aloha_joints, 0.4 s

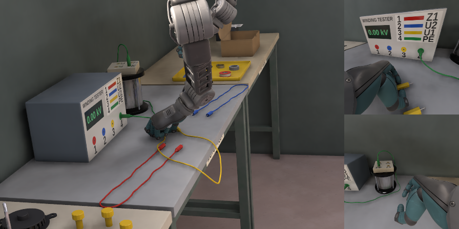R joints -22 72 -74 130 -62 -57 149, 130 -202 942, 14 46 -88, 95 -30 -1, 12, tips 17 28 106, 17 66 108, 7 43 74, -10 40 66. L joints -25 37 -64 91 -70 -55 160, 146 149 778, 30 -41 -86, -82 -57 -1, 11, tips 17 -28 106, 17 -66 108, 6 -43 75, -10 -40 66. Torso joints 574. Base. Camera -438 1814 1422, 29 -90 -31, -96 -28 -9
[-0.428, 0.640, -1.109, 1.594, -1.228, -0.957, 2.792, 0.12, 0.017, -0.028, 0.106, 0.017, -0.066, 0.108, 0.006, -0.043, 0.075, -0.010, -0.040, 0.066, -0.378, 1.262, -1.293, 2.265, -1.089, -0.990, 2.593, 0.12, 0.017, 0.028, 0.106, 0.017, 0.066, 0.108, 0.007, 0.043, 0.074, -0.010, 0.040, 0.066, 0.574, 0.000, 0.000, 0.000]

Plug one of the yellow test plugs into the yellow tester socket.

[-0.429, 0.639, -1.109, 1.594, -1.227, -0.958, 2.790, 0.04, 0.017, -0.033, 0.106, 0.017, -0.061, 0.108, 0.006, -0.043, 0.075, -0.009, -0.040, 0.066, -0.378, 1.262, -1.293, 2.265, -1.090, -0.990, 2.593, 0.12, 0.017, 0.027, 0.106, 0.017, 0.066, 0.108, 0.007, 0.044, 0.073, -0.010, 0.040, 0.066, 0.574, 0.000, 0.000, 0.000]
